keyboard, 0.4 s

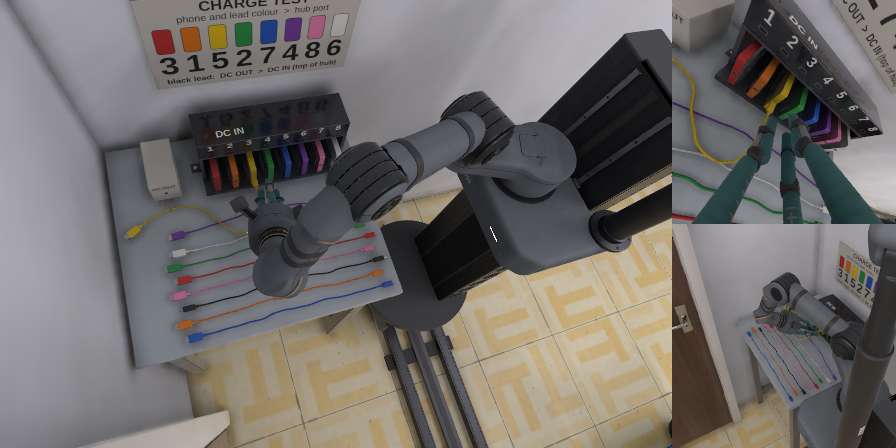R -3 873 440, -10 58 81, -6 -82 57, 23. Base. Camera 960, 16 91 39, 99 -17 0

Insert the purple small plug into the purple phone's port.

> d42 r7 s8 e16
